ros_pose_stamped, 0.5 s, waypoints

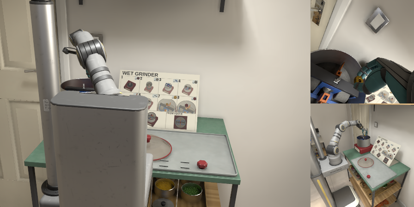R 603 244 1084, 0 0 -100, 97 -26 0, 17, tips 12 24 104, 20 52 105, 5 54 105. Base. Camera -782 -162 1506, 93 6 -37, 8 -100 4
pose: {position: {x: 0.6035, y: 0.2440, z: 1.0838}, orientation: {x: 0.792, y: 0.610, z: 0.002, w: 0.002}}
gripper: {position: 0.0169}
thumb: {thumb_x: 0.0119, thumb_y: 0.0236, thumb_z: 0.1042}
index: {index_x: 0.0195, index_y: 0.0518, index_z: 0.1048}
middle: {middle_x: 0.0050, middle_y: 0.0542, middle_z: 0.1053}
base: {forward: 0.0000, left: 0.0000, turn_left: 0.000}

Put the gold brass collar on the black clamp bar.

pose: {position: {x: 0.6022, y: 0.2821, z: 1.0568}, orientation: {x: 0.792, y: 0.611, z: 0.003, w: 0.001}}
gripper: {position: 0.0018}
thumb: {thumb_x: 0.0128, thumb_y: 0.0376, thumb_z: 0.1002}
index: {index_x: 0.0194, index_y: 0.0477, index_z: 0.1038}
middle: {middle_x: 0.0049, middle_y: 0.0443, middle_z: 0.1013}
base: {forward: 0.0000, left: -0.0002, turn_left: 0.000}
